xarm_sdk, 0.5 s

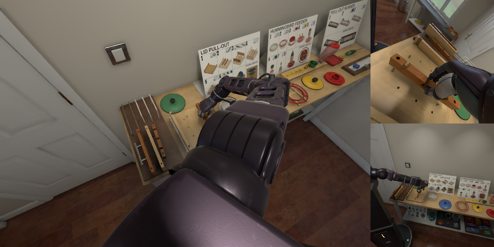R 245 -488 78, 0 1 -100, 50 87 1, 12, tips 13 28 105, 20 52 105, 6 52 105, -8 35 47, -18 35 43. Base. Head -56 59. Camera 87 -61 741, 29 -42 -86, -83 -56 0
arm.set_servo_cartesian([245.4, -487.5, 78.0, 179.5, 0.0, 150.2])
arm.set_gripper_position(121)
arm.move_thumb(13.1, 27.7, 104.6)
arm.move_index(20.0, 51.6, 105.4)
arm.move_middle(5.8, 52.1, 104.7)
arm.move_ring(-8.0, 35.3, 47.2)
arm.move_little(-18.2, 34.6, 43.0)
base.move(0.0, 0.0, 0.0)
head.move(-56.0, 59.1)

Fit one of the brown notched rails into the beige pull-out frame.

arm.set_servo_cartesian([245.5, -487.6, 59.1, 180.0, -0.2, 150.1])
arm.set_gripper_position(0)
arm.move_thumb(14.7, 40.2, 100.9)
arm.move_index(18.8, 44.3, 103.2)
arm.move_middle(5.3, 46.9, 102.5)
arm.move_ring(-8.1, 35.5, 47.0)
arm.move_little(-17.7, 33.8, 43.6)
base.move(0.0, -0.1, 0.0)
